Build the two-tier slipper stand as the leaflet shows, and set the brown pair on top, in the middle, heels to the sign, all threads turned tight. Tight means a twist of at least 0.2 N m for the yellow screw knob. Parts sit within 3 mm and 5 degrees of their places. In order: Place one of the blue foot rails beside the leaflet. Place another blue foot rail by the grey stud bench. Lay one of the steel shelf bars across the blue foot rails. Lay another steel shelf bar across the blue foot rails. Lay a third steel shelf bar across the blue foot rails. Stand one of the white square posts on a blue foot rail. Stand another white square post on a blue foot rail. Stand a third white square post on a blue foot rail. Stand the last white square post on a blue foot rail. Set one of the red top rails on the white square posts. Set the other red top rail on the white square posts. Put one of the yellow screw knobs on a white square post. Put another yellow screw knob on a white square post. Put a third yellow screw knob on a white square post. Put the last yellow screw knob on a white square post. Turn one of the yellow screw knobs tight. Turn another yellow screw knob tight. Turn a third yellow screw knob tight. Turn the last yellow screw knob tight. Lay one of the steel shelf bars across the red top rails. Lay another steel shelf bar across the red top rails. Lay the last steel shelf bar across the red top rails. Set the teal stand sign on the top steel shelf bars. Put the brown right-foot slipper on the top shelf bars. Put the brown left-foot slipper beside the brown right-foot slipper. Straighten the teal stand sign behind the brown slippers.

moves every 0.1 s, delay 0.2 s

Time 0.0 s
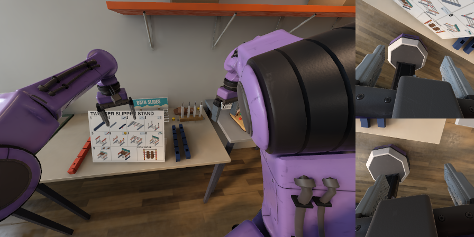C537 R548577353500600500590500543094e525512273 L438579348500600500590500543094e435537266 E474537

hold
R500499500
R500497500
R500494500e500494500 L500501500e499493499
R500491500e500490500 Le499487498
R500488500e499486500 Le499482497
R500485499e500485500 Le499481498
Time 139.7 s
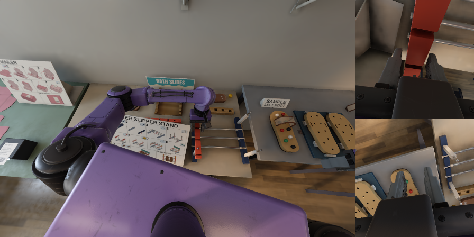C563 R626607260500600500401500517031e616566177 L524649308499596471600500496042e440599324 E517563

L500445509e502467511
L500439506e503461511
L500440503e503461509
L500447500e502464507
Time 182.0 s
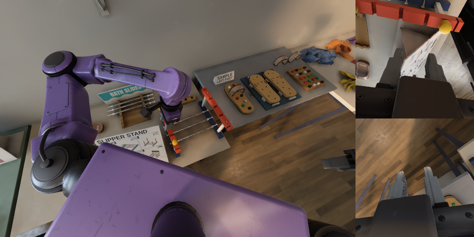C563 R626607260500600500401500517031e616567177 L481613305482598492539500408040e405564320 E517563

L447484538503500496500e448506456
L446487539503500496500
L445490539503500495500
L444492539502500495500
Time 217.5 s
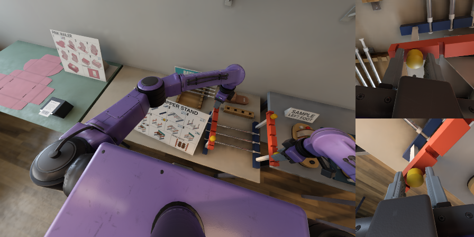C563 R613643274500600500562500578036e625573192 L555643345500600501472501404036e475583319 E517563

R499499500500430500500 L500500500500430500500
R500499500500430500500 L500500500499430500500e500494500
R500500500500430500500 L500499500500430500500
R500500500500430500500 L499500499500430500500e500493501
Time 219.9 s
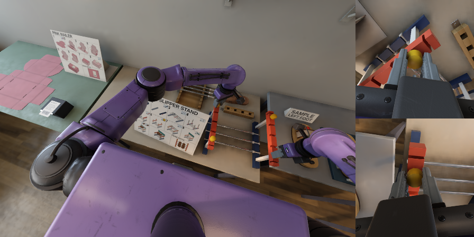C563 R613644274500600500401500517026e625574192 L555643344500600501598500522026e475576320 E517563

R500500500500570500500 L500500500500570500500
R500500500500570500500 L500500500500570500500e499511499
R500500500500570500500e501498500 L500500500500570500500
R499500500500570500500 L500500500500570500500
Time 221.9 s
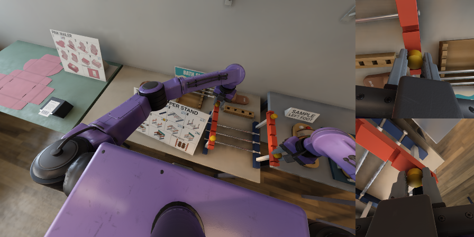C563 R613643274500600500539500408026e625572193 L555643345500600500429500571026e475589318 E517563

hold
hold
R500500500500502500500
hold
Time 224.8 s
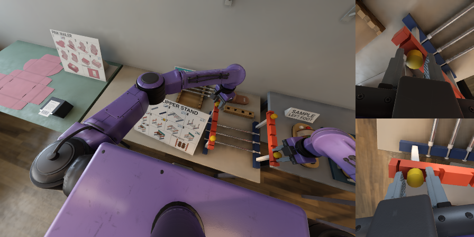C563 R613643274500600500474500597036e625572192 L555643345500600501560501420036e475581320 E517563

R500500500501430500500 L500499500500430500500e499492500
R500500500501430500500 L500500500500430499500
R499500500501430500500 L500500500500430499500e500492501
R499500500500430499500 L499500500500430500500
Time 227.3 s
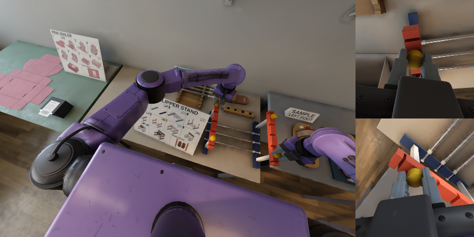C563 R613643274500600500464500593026e625573192 L555643345500600500569500427026e475580320 E517563

R500500500500570500500 L500500500500570501500
R500500500500570500500 L500500500500570501500e500509496
R500500500500570500500 L500500500500570500500
R499500500501570500500 L499500500500570500500e500509498
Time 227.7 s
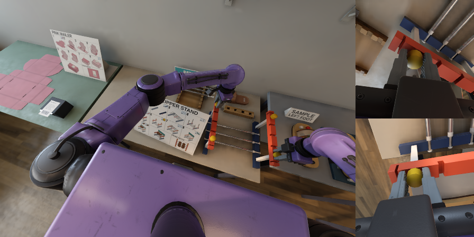C563 R613643274500600500545500589026e625572192 L555643345500600500493500400026e475584319 E517563

R499500500500570500500 L499500500500570500500
R499500500500570500500 L500500500501570500500e500508498
R500500500500570500500 L500500500501570500500
R500500500501570500500 L500500500500570500500e500507497
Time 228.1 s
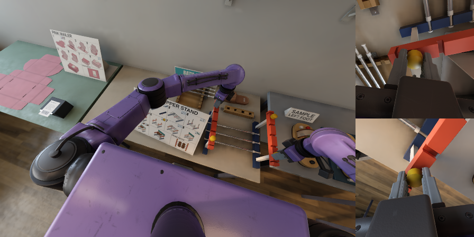C563 R613643274500600500596500527026e625572193 L555643345500600500422500438026e475586319 E517563

R500500500501570500500 L500500500500570500500
R500500500500570500500 L500500500500570500500e500507497
R500500500500570500500 L500500500500570500500
R500500500500570500500 L500500500500570500500e500507497
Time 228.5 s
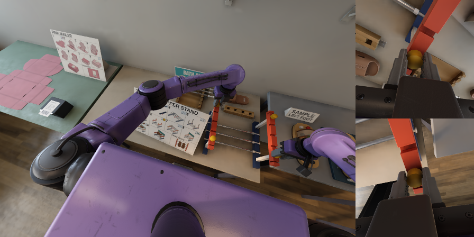C563 R613643274500600500579500439026e625572192 L555643345500600500404500526026e475588318 E517563

R500500500500570500500 L500500500500570500500
R500500500500557500500 L500500500500557499500
R500500500500535500500 L500500500500535500500
hold
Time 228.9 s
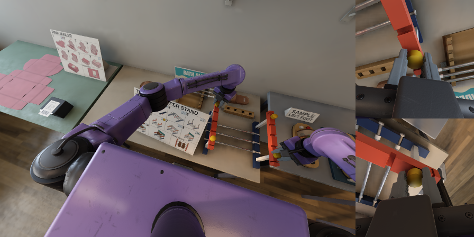C563 R613643274500600500519500402026e625572192 L555643345500600500445500583026e476589317 E517563

L500500500500505500500
R500500500500501500500
hold
hold
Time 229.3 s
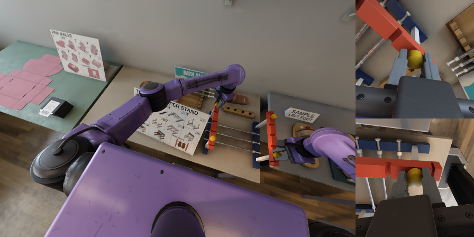C563 R613643274500600500498500400026e625572192 L555643345499600500464500593026e476589317 E517563

R500500500500500500510 L500500500500500500510
hold
hold
hold
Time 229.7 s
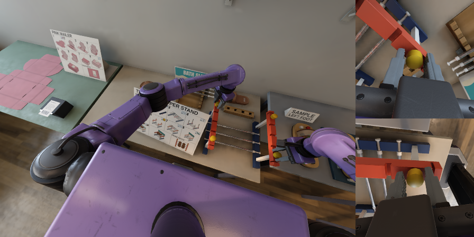C563 R613643274500600500498500400036e625572192 L555643345500600500464500593036e476589317 E517563

R499499500500496500500 L499500500500496499500e499504500
R499499500500477500500 L499500500500477500500e499503499
R499499500500455500500 L499500500500455500500
R500500500500439500500 L500500500500438500500e500496502
R500500500500433500500e501499500 L500499500500432500500
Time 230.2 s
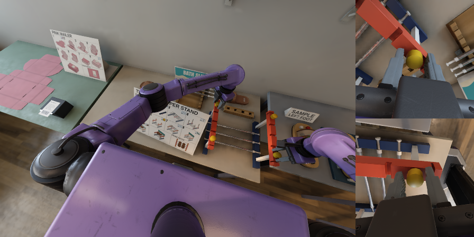C563 R613643274500600500521500402036e625572192 L555643345500600500444500583036e476590317 E517563

R500500500500431500500 L500500500500430500500
R500500500500430500500 L500499500500430500500e499495502
R500500500500430500500 L500500500500430500500
R500500500500430500500 L500500500500430500500e500496501
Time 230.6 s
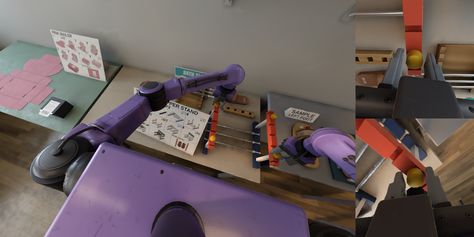C563 R613643274500600500579500439036e625572193 L555643345500600500404500526036e475588318 E517563

R500500500500430500500 L500500500500430500500
R500500500501430500500 L499500500500430500500e500495502
R500500500501430500500 L499500500500430500500
R499499500500430500500 L499499500500430500500e500494502
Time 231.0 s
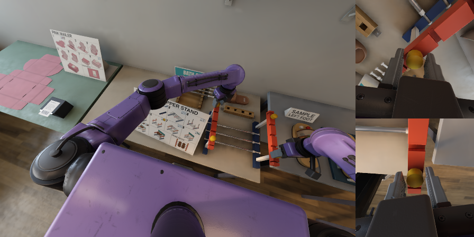C563 R613644274500600500599500517036e625572192 L555643345500600500416500446036e475586319 E517563

R499499499500430499500 L500499500500430500500
R500500500500430499500 L500500500500431500500e501494501
R500500500500430500500 L500500500500431500500
R500500500500430500500 L500500500499430500500e502492501
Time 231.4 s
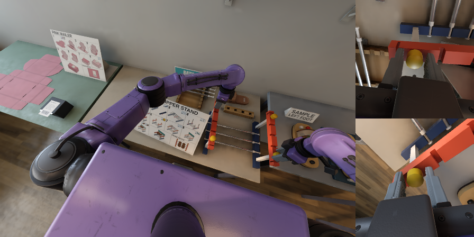C563 R613643274500600500554500584036e625573192 L555643344500600501483501402036e475583319 E517563

R500500500500430500500 L500500500499430500500e501494500
R500500500500430500500 L500500500500430500500
R500500500500430500500 L499499500500430500500
R500500500500430500500 L499500500500430500500e501490502
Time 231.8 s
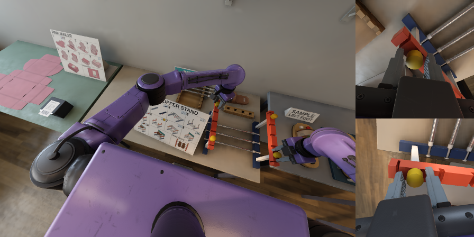C563 R613644274500600500474500597036e625573192 L555643345500600500561500421036e475581320 E517563

R500500500501430500500e500500499 L499500500500430500500e500493501
R500499500501430500500 L500500499500430500500
R499499499500430500500 L500499500500430500500e500491500
R500500500500434500500 L500499500500434500500
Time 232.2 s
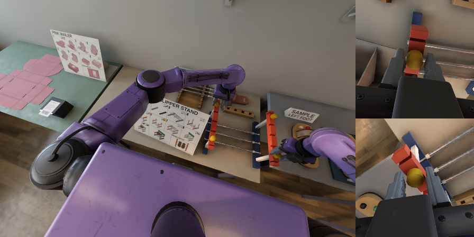C563 R613643274500600500411500546036e625573192 L555643345500600500600500491036e475577320 E517563

R500500500500453500500 L500500500500453500500
R500500500
hold
hold
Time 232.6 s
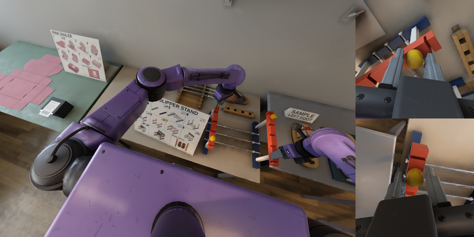C563 R613644274500600500402500479036e625573192 L555644345500600500582500557036e476575320 E517563

hold
R500500500500500500481 L499500500500500500481
hold
hold
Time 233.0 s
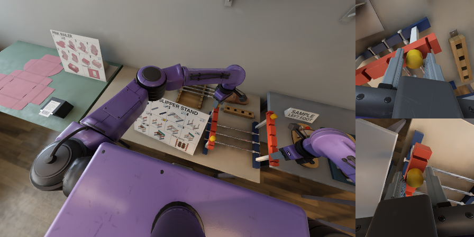C563 R613644274500600500403500476031e625573192 L555644345500600500580500560035e476575320 E517563

hold
R500500500500504500500 L500500500500504500500
R500500500500523500500 L500500500500523500500e499506500
R500500500500545500500 L500500500500545500500
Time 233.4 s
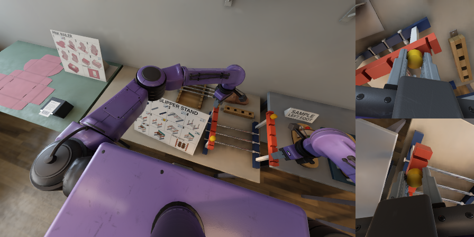C563 R613644274500600500403500476026e625573192 L555644345500600500581500559026e476575320 E517563

R500500500500561500500 L500500500500561500500e498511500
R499500500500568499500 L500500500500568500500
R499500500500570500500 L500500500500569500500e498512499
R500500500500570500500 L500500500500570500500
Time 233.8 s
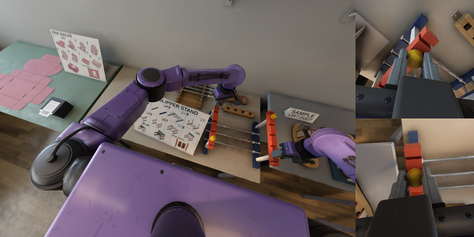C563 R613643274500600500411500546026e625573192 L555643344500600500600500491026e475577320 E517563

R500500500500570500500 L500500500500570500500e500510499
R500500500500570500500 L499500500500570500500
R500500500500570500500 L500500500500570500500e500509499
R500500500500570500500 L500500500500570500500
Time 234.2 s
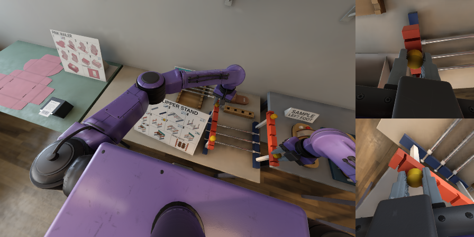C563 R613643274500600500464500593026e625573192 L555643344500600500569500427026e475580320 E517563

R500500500500570500500 L500500500500570500500e501509498
R500500500500570500500 L500500500500570500500
R500500500500570500500 L500500500500570500500e500511497
R500500500500570501500 L500500500500570500500
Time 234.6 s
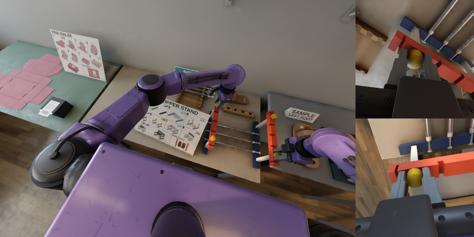C563 R613643274500600500545500589026e625573192 L555643345500600500493500400026e475583319 E517563

R500500500500570501500 L500500500500570500500e500510497
R500500500500570500500 L499500500500570500500
R499500500500570500500 L499500500500570500500e500508498
R499500500500570500500 L499500500500570500500
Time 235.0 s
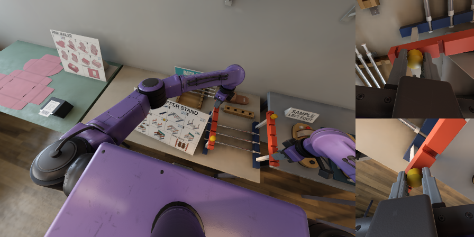C563 R614644274500600500596500527026e625572192 L555643345500600500421500438026e475586319 E517563

R499500500500570500500 L500500500500570500500e501505498
R500500500500570501500 L500500500500570500500
R500500500500570501500 L500500499500570500500e501507497
R500500500501570500500 L499500499500570500500
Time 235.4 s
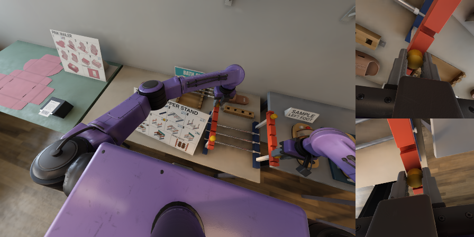C563 R613644274500600500585500448026e625572193 L555643345500600500401500516026e475588318 E517563

R499500500500570500500 L499500499500570500500e501506498
R499500500500566500500 L499500500500566500500
R500500500500547500500 L500500500500547500500e501505498
R500500500501525500500 L500500500
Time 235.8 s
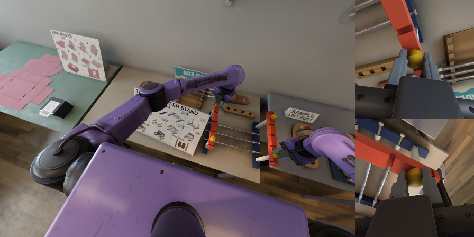C563 R613644274500600500511500401026e625572193 L555644344500600500452500588026e475590318 E517563

hold
L500500500500502500500
hold
hold
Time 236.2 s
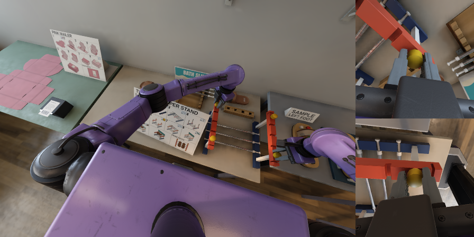C563 R613643274500600500498500400026e625572193 L555643345500600500464500593026e475590317 E517563

hold
R500500500500500500510 L499500500500500500510
hold
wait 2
R499500500500487500500 L500500500500488500500
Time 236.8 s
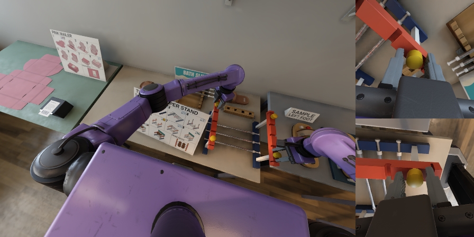C563 R614643274500600500498500400036e625572193 L555643345500600500464500593036e475590317 E517563

R499500500500465500500 L500500500500466500500e501497501
R499500500500445500500 L500499500500445500500
R500499500500435500500 L500500500500434500500e500496501
R500499500500432500500 L500500500500431500500
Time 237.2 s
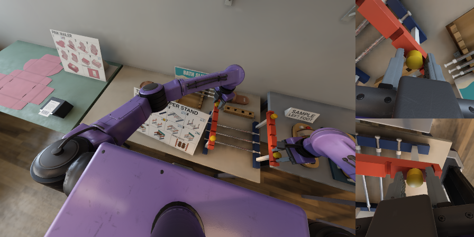C563 R613644274500600500521500402036e625572193 L555643345500600500444500583036e475589318 E517563

R500500500500431500500 L500500500500430500500e500496501
R500500500500430500500 L500499500500430500500
R500500500500430500500 L500500500500430500500e500497501
R500500500500430500500 L499500500500430500500
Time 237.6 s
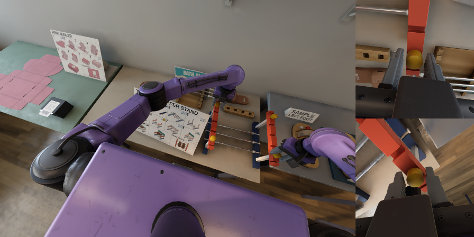C563 R613644274500600500590500456036e625572193 L555644345500600500400500506036e475588318 E517563

R500500500500430500500e501499500 L499500500500430500500
R500500500500430500500 L500499500500430500500
R500500500500430500500 L500500500500430500500e500494501
R500500500500430500500 L500500500500430500500
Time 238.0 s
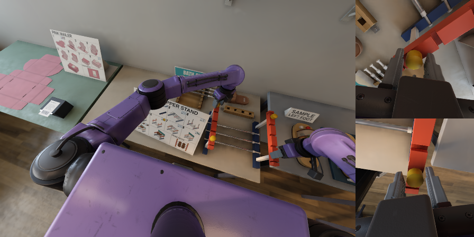C563 R613644274500600500596500527036e625572192 L555644345500600501422500438036e475585319 E517563

R500499500501430500500 L500500500500431500500e501494501
R499499500500430500500 L499499500500431500500
R499500500500430500500 L500499500500430500500e500493501
R499500500500430500500 L499499500500430500500
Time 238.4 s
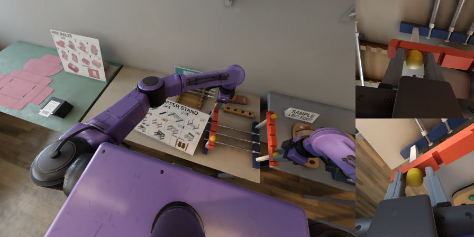C563 R614644274500600500545500589036e625573192 L555644345500600501493501400036e475583319 E517563

R500500500500430500500 L500500500499430500500e500494500
R500500500500430500500 L500500500500430499500
R500500500501430500500 L500500500500430500500e500494500
R500500500501430500500 L500500500500430500500
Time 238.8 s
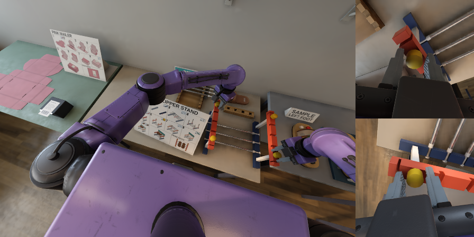C563 R613644274500600500464500593036e625573192 L555643345500600500569500427036e475580320 E517563

R500500500500430500500 L500500500500430500500e501493500
R500500500500430499500 L500500500500430500500
R500500500500430500500 L499500500500430500500e501491501
R500499500500443500500e500500499 L499499500500443500500
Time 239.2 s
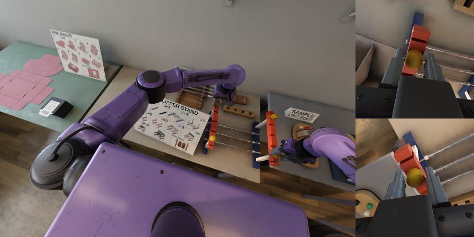C563 R613644274500600500404500527036e625574192 L555644345500600500599500512036e476577320 E517563

R500499499500465500500 L499499500500465500500
L500499500
hold
hold
